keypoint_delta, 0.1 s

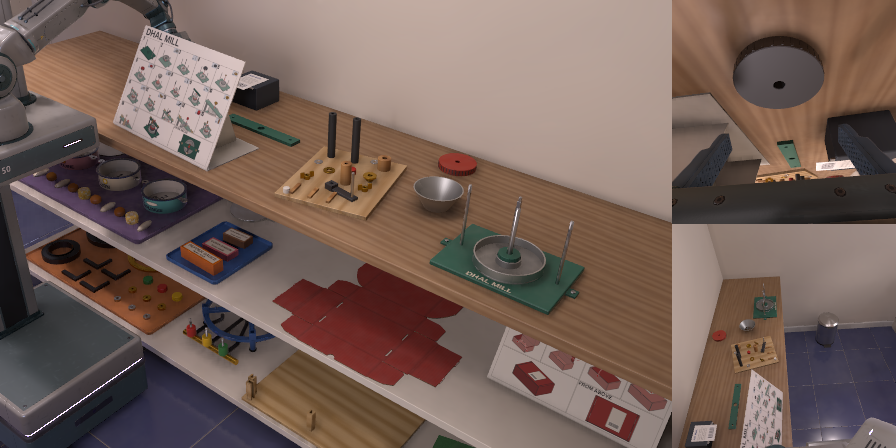R -444 844 2211, 46 77 -44, 69 0 72, 110. Base. Camera 929, 2 53 85, 100 -4 0

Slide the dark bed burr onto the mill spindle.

R492514505510498499501499507 B500500500
